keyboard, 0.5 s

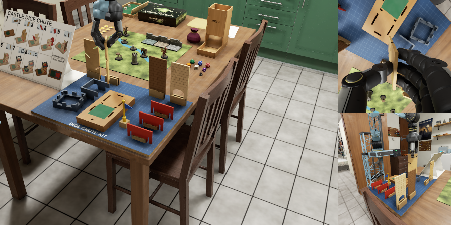R -229 576 1320, -11 99 -1, -99 -11 -9, 0, tips 0 -13 175, 30 9 178, 0 10 178, -30 9 178. Base. Camera 855, 3 57 82, 100 -5 0

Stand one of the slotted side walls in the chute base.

> f23 s47 e26
